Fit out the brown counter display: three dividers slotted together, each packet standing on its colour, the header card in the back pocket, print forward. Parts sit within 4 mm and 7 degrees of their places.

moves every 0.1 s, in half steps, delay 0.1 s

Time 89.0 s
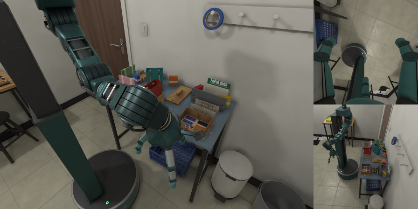C538 R505604319502600498427500431148t500416653i573542653m427542653e452559360

hold
R500496500497500498500t500506500i495497500m505497500
R499490502492500491500t500512500i490494500m510494500
R499492502487500487500t500511500i490494500m510494500
R496496502489500488500t500509500i491495500m509495500
R498500503492500494500t500506500i491495500m509495500
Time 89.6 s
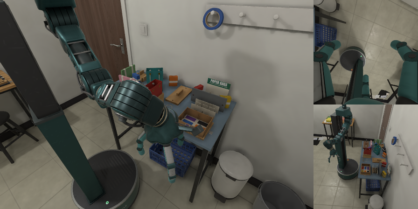C538 R505602318508599492427500431127t500428653i562536653m438536653e451565361

Rt500505500i491495500m509495500
R500502500498500499500t500505500i491495500m509495500
R501500498t500507500i491495500m509495500
Rt500508500i490494500m510494500
Rt500508500i490494500m510494500
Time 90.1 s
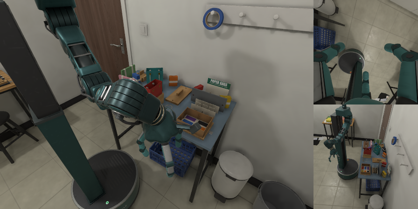C538 R505602318510599489427500431100t500438653i549528653m451528653e449568363

Rt500508500i490494500m510494500 B501500498
Rt500508500i490494500m510494500 B502500491
Rt500508500i489494500m511494500 B505500481
Rt500509500i489494500m511494500 B508500470
R498500499t500512500i489493500m511493500 B511500460
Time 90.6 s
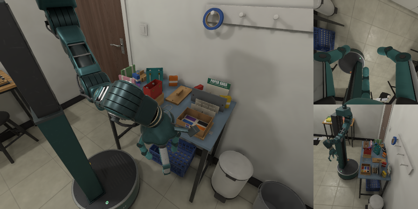C538 R503602316510599489425500434068t500451653i533519653m467519653e449568362

Rt500512500i489493500m511493500 B513499451
Rt500513499i488493499m512493499 B515499442
Rt500513499i489494499m511494499 B518499435
R498500499t500513500i495497500m505497500 B519499430
Rt500512500i496498500m504498500 B521499424
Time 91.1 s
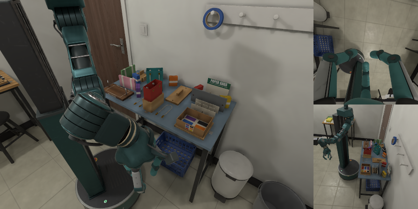C538 R488602300508599487414500450029t500470652i517510652m483510652e445568356

Rt500511500 B522498419
Rt500504498i491495496m509495496 B523498416
Rt500501500i499499500m501499500 B523498414
Rt500502499i498499499m502499499 B523498416
Rt500509497i493496496m507496496 B523498415
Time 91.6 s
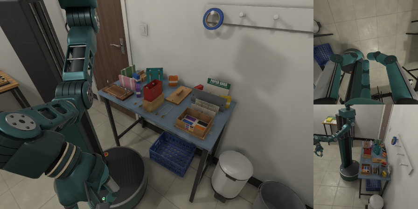C538 R461602282504599486403500477014t500481652i512507651m488507651e436568349

Rt500502501i502501501m498501501 B522498418
Rt500501500i498499499m502499499 B521498421
Rt500497502i506503503m494503503 B520498426
B519498432
B517499438
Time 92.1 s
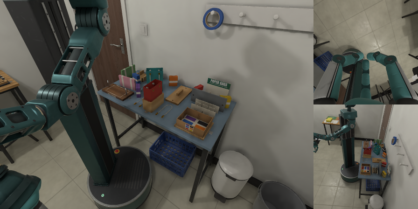C538 R431602274500599485400500505011t500484652i511507651m489507651e426568344

B515499446
B512499455
R500500500 B510499463
B507499473
R502500499 B504499483
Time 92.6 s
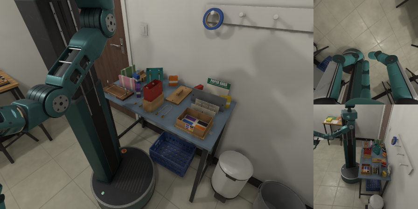C538 R413602272497599486402500522015t500484652i514508652m486508652e419568343

R504498501
R503498501
hold
hold
hold
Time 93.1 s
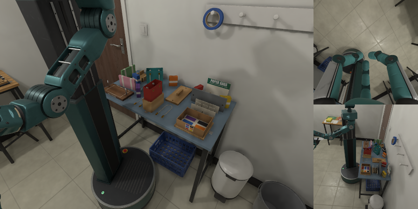C538 R411602273497599485403500524015t500484652i514508652m486508652e418568343

hold
R518496502496500501500 B500500500
R538494506490500501500
R565498518486498503500
R583504533482496502500
R594512548479496501500
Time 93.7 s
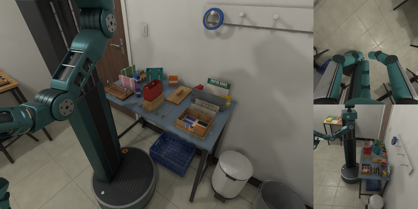C538 R418602274496598480403501523015t500484652i514508652m486508652e422575346

R596518559478494499500
R594522566480494496500
R589522571484492495500
R584524575488492496500
R582524576490490495500
